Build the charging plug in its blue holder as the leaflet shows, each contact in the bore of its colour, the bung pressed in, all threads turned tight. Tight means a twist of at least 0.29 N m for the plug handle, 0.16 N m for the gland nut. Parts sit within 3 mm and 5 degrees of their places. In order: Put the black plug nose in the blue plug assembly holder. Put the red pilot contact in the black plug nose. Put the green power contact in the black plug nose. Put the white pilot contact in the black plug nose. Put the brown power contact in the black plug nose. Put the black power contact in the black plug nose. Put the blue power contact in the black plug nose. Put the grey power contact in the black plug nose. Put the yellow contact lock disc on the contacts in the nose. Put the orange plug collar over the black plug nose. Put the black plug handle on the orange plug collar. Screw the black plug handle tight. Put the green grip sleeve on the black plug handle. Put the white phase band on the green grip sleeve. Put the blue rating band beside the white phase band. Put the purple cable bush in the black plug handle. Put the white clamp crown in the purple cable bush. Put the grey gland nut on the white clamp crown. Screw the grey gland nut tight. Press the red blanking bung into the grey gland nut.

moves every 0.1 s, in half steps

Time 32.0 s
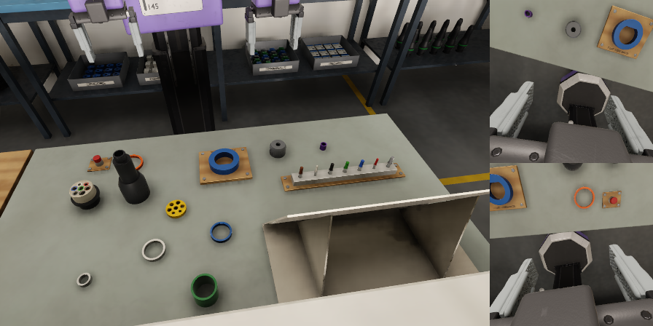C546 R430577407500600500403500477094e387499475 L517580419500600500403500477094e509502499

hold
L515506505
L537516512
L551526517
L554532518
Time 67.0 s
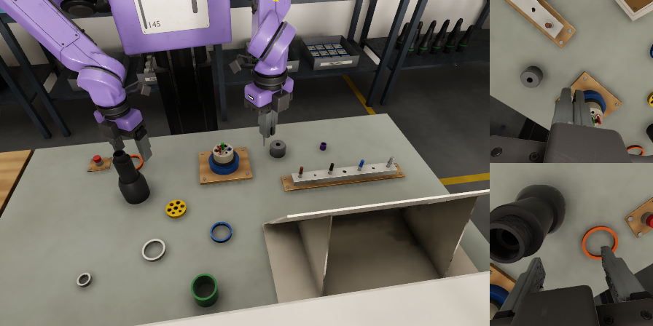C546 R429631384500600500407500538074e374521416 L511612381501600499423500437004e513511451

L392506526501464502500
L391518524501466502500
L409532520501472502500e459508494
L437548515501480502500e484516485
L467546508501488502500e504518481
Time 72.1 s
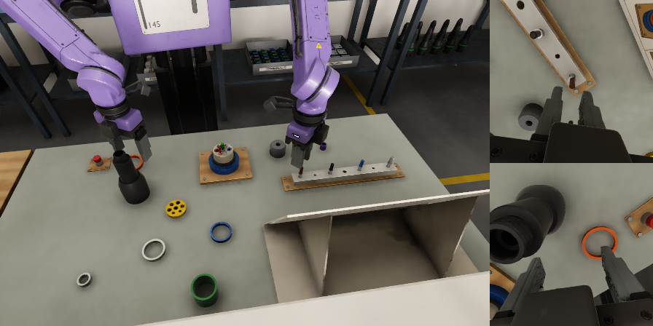C546 R429631384500600500407500538074e373521416 L534631375500600500440500420024e528526442

hold
L500504500
L500516500
L498528501
L498532501
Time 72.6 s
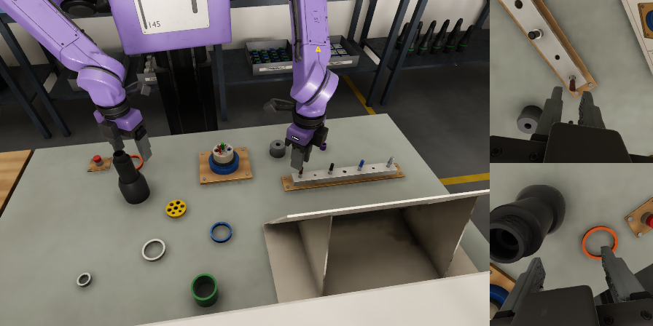C546 R429631384500600500407500538074e373521416 L534634376500600500440500420024e528527441

L500526500
L500516500
hold
hold
L500500500499500498476
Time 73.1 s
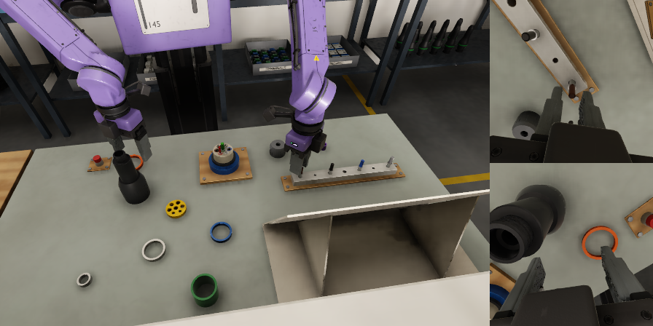C546 R429631384500600500407500538074e373521416 L534637375500600500440500420024e528529440

hold
hold
hold
L500498500
L500476500
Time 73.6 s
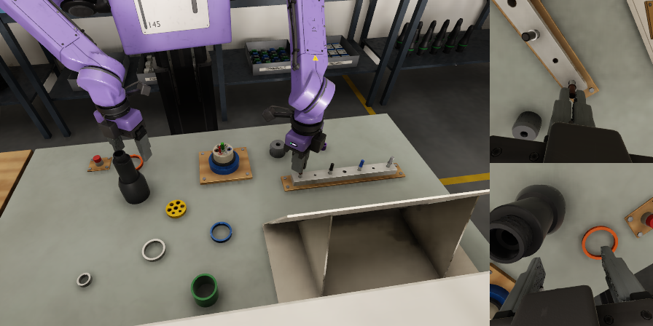C546 R429631384500600500407500538074e373521416 L534637375500600500440500420007e527529440

L498444501
L483416506500498500500
L460406513501496502500
L434414519501494502500
L417428523501492502500
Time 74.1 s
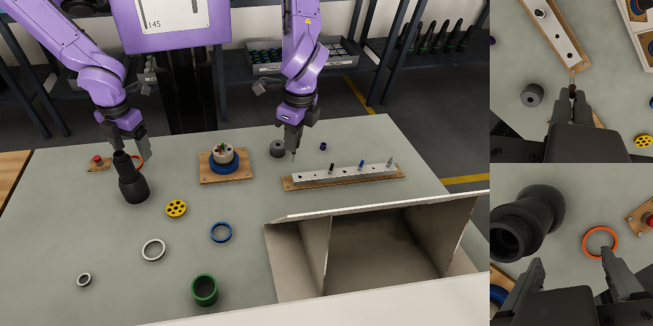C546 R429630384500600500407500538074e373521416 L526619378500600499442499419007e524518446

L404446528502492499500
L395458529502492499500
L392470530502492499500e445466523
L390478531501492502500
L388488532501492502500
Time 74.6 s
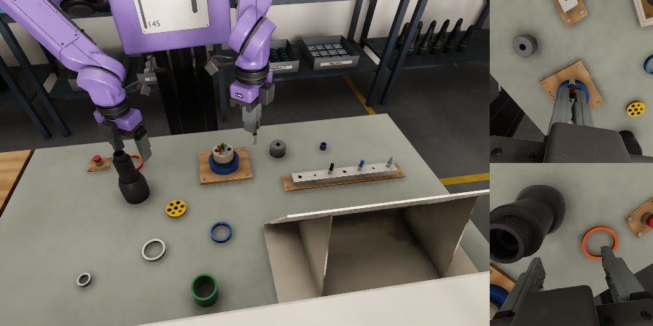C546 R429630384500600500407500538074e374521416 L504611384501600500447500415007e511508453

L388496532501492502500
L394512530
L404526528500494500500e459506499
L431544520e480516486
L461556510e497524475
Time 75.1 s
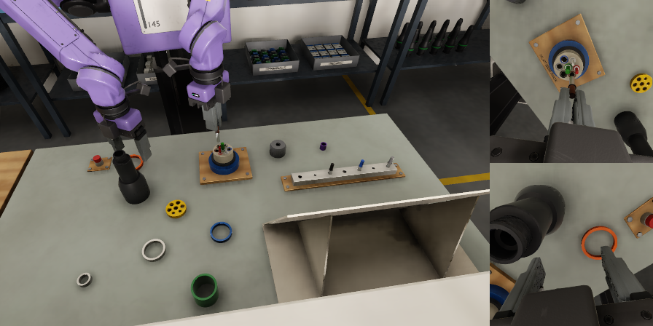C546 R429631384500600500407500538074e374521416 L481616391501600500451500413007e499508454

L489550504e503522475
hold
hold
hold
hold
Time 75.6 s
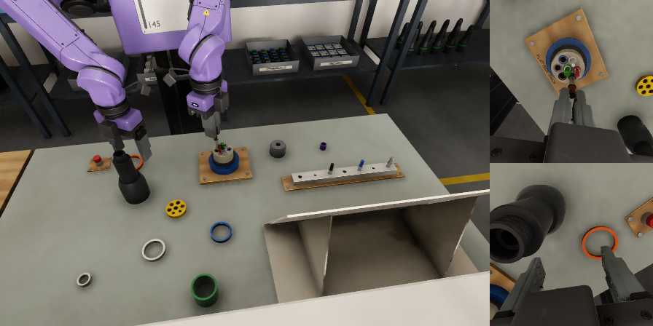C546 R429630384500600500407500538074e374521416 L480621391500600500451500413007e500511451

L500500500
L500504500
L500508500
L498510501
L498512501
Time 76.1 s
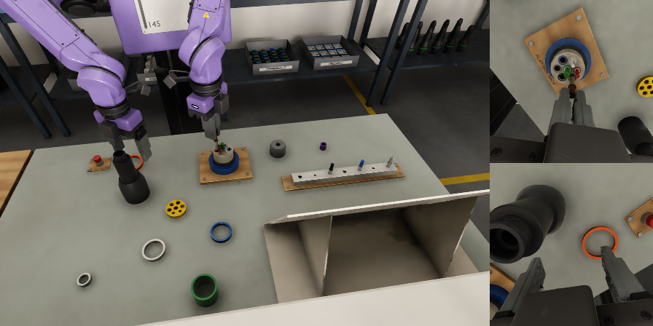C546 R429631384500600500407500538074e373521416 L480622391500600500451500413007e499511450

L500512500
L502512499
L502512499
L500514500
L500514500
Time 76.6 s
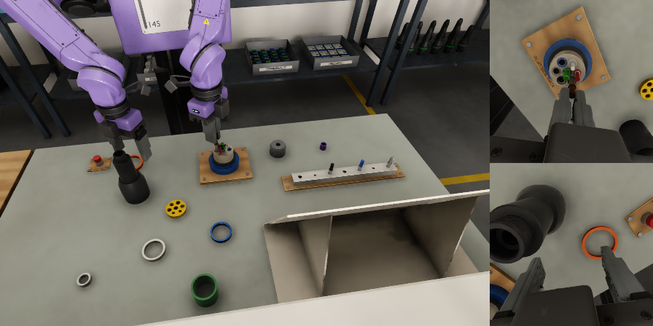C546 R429631384500600500407500538074e373521416 L480625391500600500451500413007e499513449

L500514500e508508493
L501512502
L501512502
L501512502
L500514500
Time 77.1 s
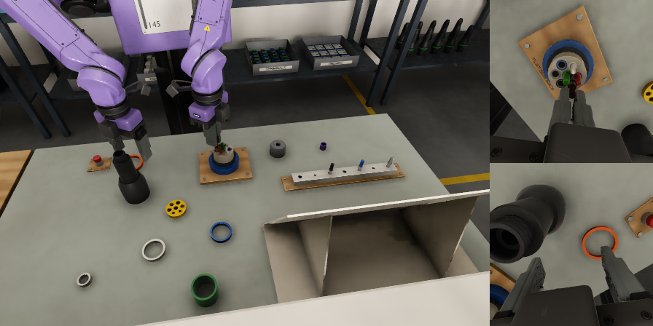C546 R429631384500600500407500538074e373521416 L480628391500600500451500413007e500514448

L500514500e507510491
L500514500e509508490
hold
hold
hold
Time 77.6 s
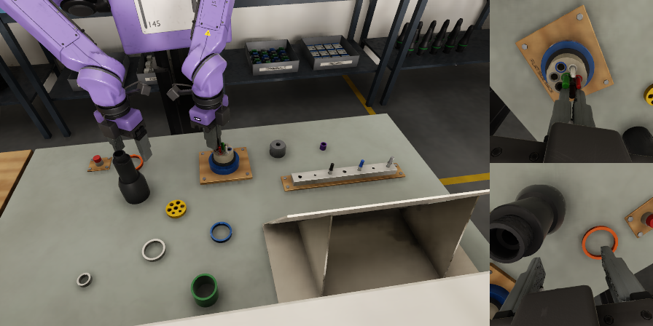C546 R429631384500600500407500538074e374521416 L480630391500600499451500413007e501516446

L498502501500500500517
hold
hold
hold
L502494499
L502468499
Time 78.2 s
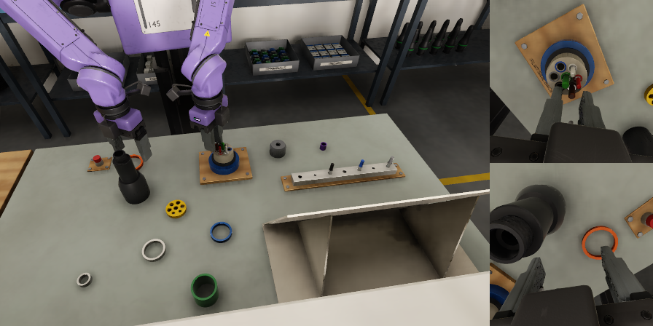C546 R429631384500600500407500538074e374521416 L480631391500600500451500413024e501516446

L508438499500504500500
L535424495500512500500
L569430491500520500500
L599450484502528499500
L614466480503532501500
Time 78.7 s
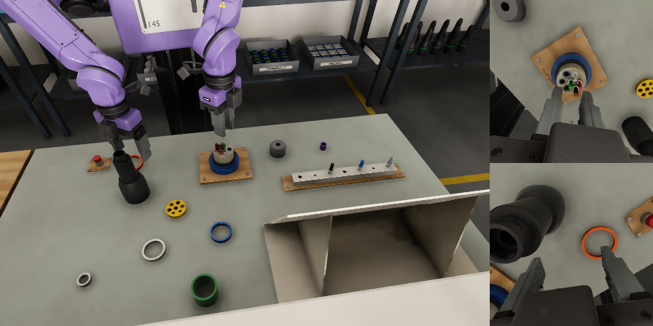C546 R429630384500600500407500538074e373521416 L490616389500600499442499419024e510509452

L619482481502536499500e591508508
L620490482500536500500
L618496483500538500500
L617500481500538500500
L615508482499538498500
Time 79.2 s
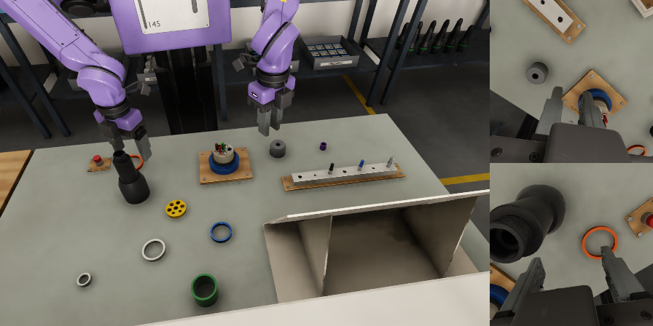C546 R429630384500600500407500538074e373521416 L515614385499600500423499437024e530513454

R500500500 L617514481499536498500
L615520482499536498500
L615526482500536500500e566552499
L613540483499534498500e560558494
L605554484499532498500e551564489
